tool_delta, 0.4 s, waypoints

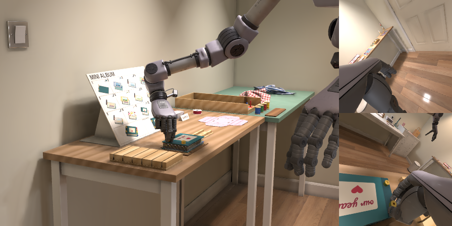R 0 390 1557, 1 100 -4, 37 -4 -93, 8, tips 15 34 124, 21 59 125, 5 56 125, -11 40 62, -27 38 57. L 241 200 665, 0 100 0, 88 0 48, 96, tips 15 12 123, 26 -105 124, 5 -106 125, -16 -106 122, -40 -102 103. Base. Camera 439, 0 19 98, 100 -1 0

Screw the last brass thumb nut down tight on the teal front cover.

R501501500499496602492t501508498i499494498m500495498r500500496l500500497 L500500500 B500500500
